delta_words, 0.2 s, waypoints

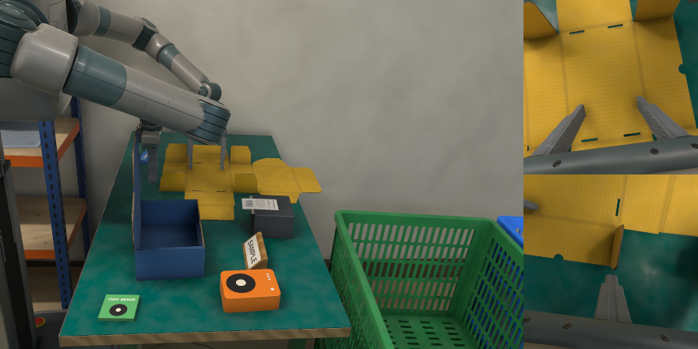R -288 646 1279, 0 100 0, 12 0 -99, 0. L -138 677 1469, 3 96 -29, -99 0 -12, 99. Base. Camera 695, 4 43 90, 100 -9 0

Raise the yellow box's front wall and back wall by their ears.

R right 5 down 1 away 1 L left 1 down 7 tipaway 0 open 1 B500500500
